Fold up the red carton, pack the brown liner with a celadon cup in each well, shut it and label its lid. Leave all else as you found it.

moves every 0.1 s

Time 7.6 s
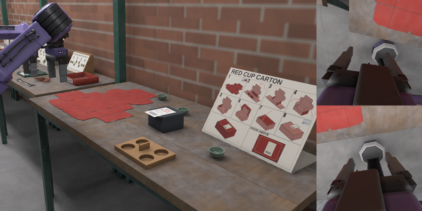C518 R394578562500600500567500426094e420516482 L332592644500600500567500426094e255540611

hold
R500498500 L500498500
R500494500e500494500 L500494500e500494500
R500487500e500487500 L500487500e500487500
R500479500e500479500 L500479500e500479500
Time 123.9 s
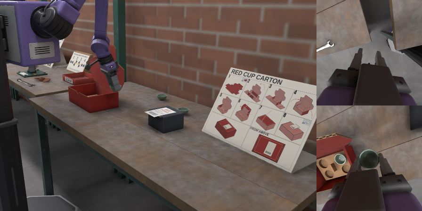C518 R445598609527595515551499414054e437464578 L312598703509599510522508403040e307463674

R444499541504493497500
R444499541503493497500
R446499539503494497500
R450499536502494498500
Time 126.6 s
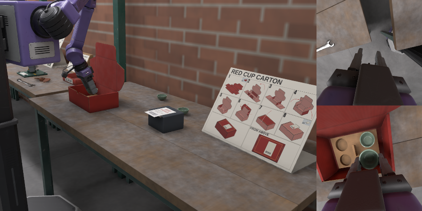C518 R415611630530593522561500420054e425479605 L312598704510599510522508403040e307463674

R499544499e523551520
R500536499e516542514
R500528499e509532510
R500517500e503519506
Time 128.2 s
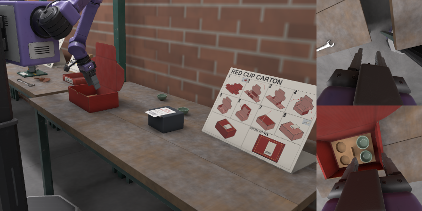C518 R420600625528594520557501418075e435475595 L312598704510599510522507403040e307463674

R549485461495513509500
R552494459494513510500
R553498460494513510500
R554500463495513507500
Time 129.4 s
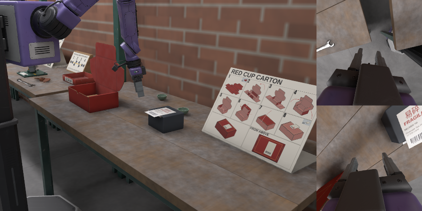C518 R481602596519598504518500402075e457473557 L312598703510599510522508403040e307463674

R568511505499512497500
R566511511500512497500
R565511516500511498500
R564512519501511498500
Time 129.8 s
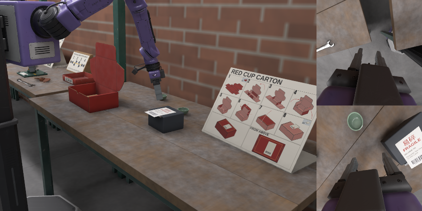C518 R500606599522598501506499400075e464484556 L312598703510599510522508403040e307463674

R564512520501511498500
R561511519501510498500
R556510517500509498500
R546508515500508498500
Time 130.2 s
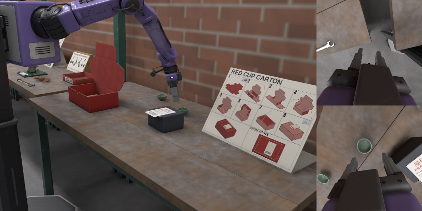C518 R524610606523597497492499400075e470498560 L312598703509599510522508403040e307463674

R535506512501506498500
R522503509
hold
R503500502
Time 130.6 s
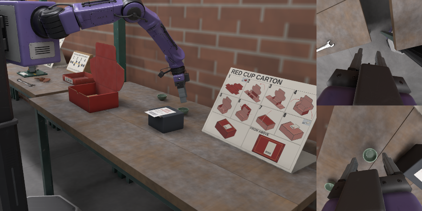C518 R531611608524597497488500401075e471505564 L312598703509599510522508403040e307463674

hold
hold
hold
hold
R499512500e501508508
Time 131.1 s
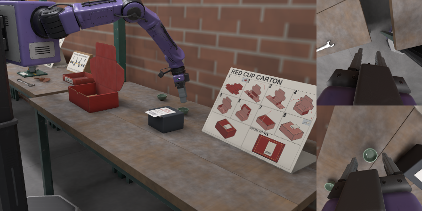C518 R531611608524597497488500401075e471505564 L312598703509599510522508403040e307463674

R499524500
R498533500
R499531501
R499526501
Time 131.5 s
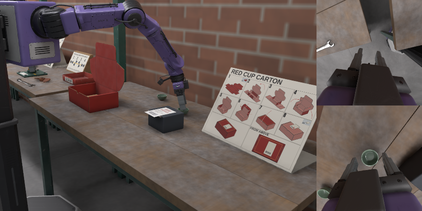C518 R531622608524597497488500401075e472511567 L312598703509599510522508403040e307463674

R499520501
R499513500
R499507500
hold
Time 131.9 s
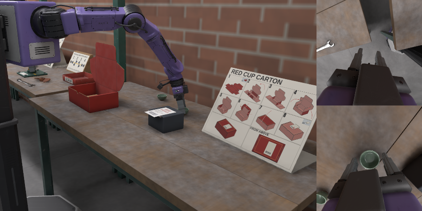C518 R530626608524597497488500401075e472516569 L312598703509599510522508403040e307463674

R500501500
hold
R500500500500501500475
R500500500
hold
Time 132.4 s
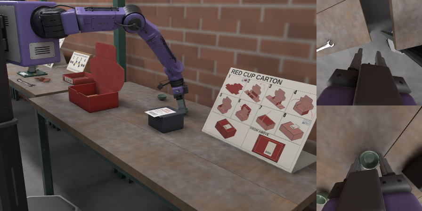C518 R530626608524597497487500401054e472516569 L312598703509599510522508403040e307463674

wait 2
R500500500500500500495
R498490499
R496473499
R485462496500498500500
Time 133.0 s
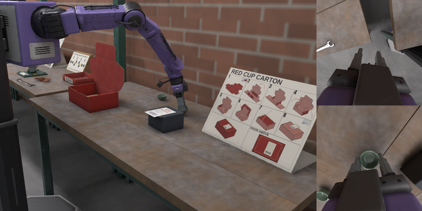C518 R530622608525597497487501401054e472513568 L312598703509599510522508403040e307463674

R466463491499495500500e493448485
R448475486499492500500e490448487
R438486483499491501500e486451492
R434494481499491501500
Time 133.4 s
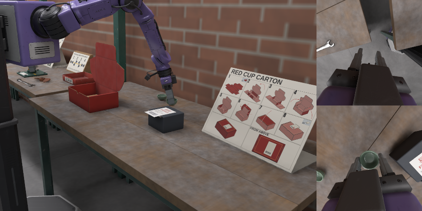C518 R513613604525597500496501400054e469496563 L312598703509599510522508403040e307463674

R433497481499491501500
R432498481500490501500
R432497482500490501500
R431497484500490501500
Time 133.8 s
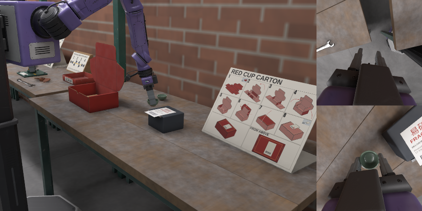C518 R490612598525597503508501400054e462483566 L312598703509599510522508403040e307463674

R431495488499491500500
R431493495499490500500
R433489505500490500500
R436486515500489501500
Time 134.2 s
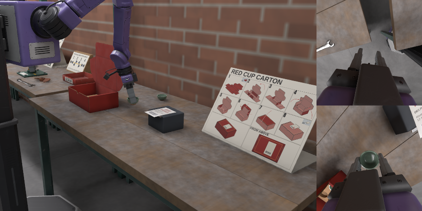C518 R467609597525597505520500402054e458477567 L312598703509599510522508403040e307463674

R440483525500489501500e485488515
R444480533500490501500
R448478540500490500500
R450477543500490500500
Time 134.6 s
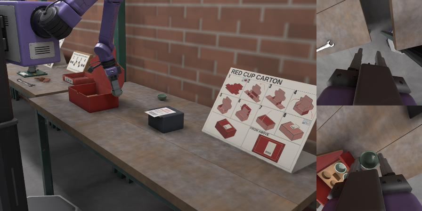C518 R448602608524597508531500405054e451473574 L312598703509599510522508403040e307463674

R452477545500490501500
R453478546500490501500
R454480549500490501500
R456485552500490501500
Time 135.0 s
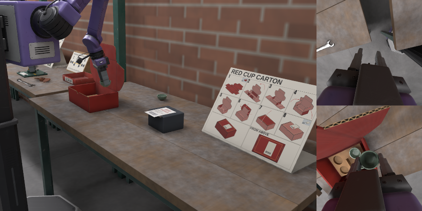C518 R433596622523597510541499409054e442469582 L312598703509599510522508403040e307463674

R458489555501490501500
R462495558501490501500
R465500560501490501500
R469506560500490501500
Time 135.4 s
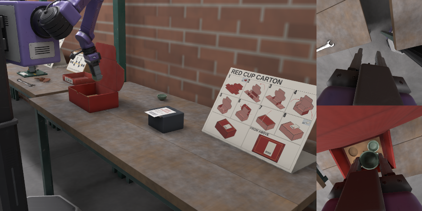C518 R418593644521597512553499415054e437473593 L312598703509599510522508403040e307463674

R474509557501491500500
R479510549501492500500
R485509540501494500500e487519522
R490506527
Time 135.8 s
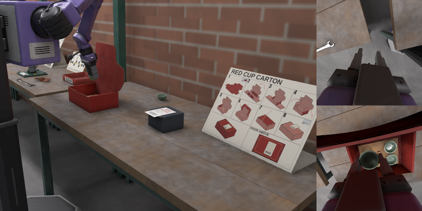C518 R412597659520597514559499420054e432482603 L312598704509599510522508403040e307463674

R496503515501498500500
hold
hold
hold
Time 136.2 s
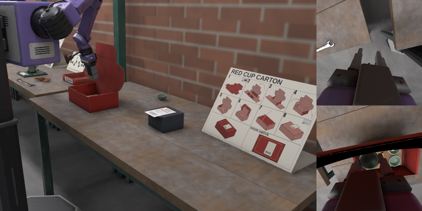C518 R410597662520597515561500421054e431483605 L312598703509599510522508403040e307463674

hold
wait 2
R499514500
R499529500
R498543499
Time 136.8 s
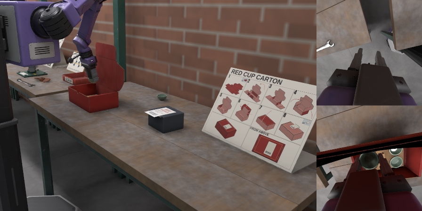C518 R410603662520597515561500421054e430486607 L312598703509599510522508403040e307463674

R499547500
R499546500e500535516
R500543500e503535513
R500535499e504530509
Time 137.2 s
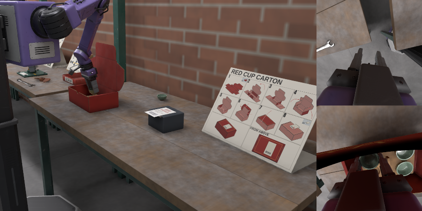C518 R410619662520597514561499420054e430497613 L312598703509599510522508403040e307463674

R500527499e506525505
R500516499e507519502
R500509500500500500510e507513500
R499503501500499500509
